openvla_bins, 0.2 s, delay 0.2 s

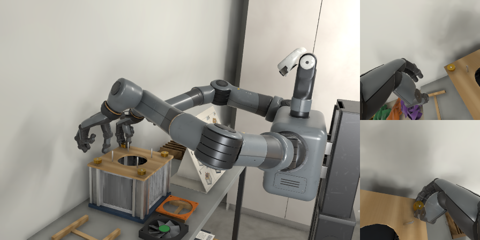R -225 94 1377, -6 96 29, -64 -26 73, 20, tips 13 28 124, 25 64 125, 6 64 125, -14 43 57. L -268 88 1080, -6 95 30, 97 12 -19, 44, tips 17 -17 123, 26 -77 124, 6 -77 125, -13 -40 67. Base. Camera 697, 6 -95 -29

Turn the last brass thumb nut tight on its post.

128 128 128 128 128 128 5 124 115 135 129 135 131 128 133 131 128 128 128 128 128 128 128 128 128 117 128 128 128 128 128 128 128 128 128 128 128 128 128 128 128
